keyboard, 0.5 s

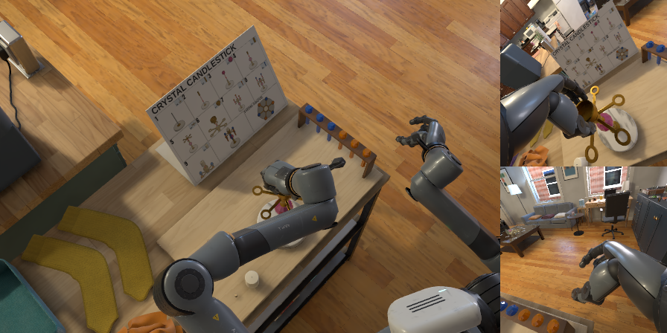R 384 1213 745, -48 72 50, 72 0 69, 29, tips 17 15 124, 26 78 125, 6 43 74, -13 41 66. L 42 1167 560, 4 100 0, 73 -3 -68, 48, tips 17 -14 124, 26 -79 125, 6 -79 125, -13 -40 66. Camera 2229, -3 88 47, 100 4 0

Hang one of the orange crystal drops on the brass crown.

L> r1 s1 k1 q37 x10 thumb 0 -6 0 index -1 6 0 middle 0 5 0
